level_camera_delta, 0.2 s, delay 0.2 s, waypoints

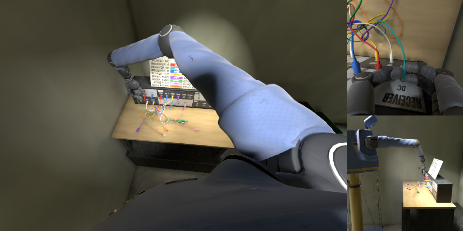R -308 716 756, 12 99 7, -99 12 9, 2, tips 0 -15 158, 15 9 161, -15 11 160. Head -19 53. Camera 855, 1 80 60, 100 -1 0

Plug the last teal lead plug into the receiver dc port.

R501501501500500500502t500497500i500508498m500506500 E501500
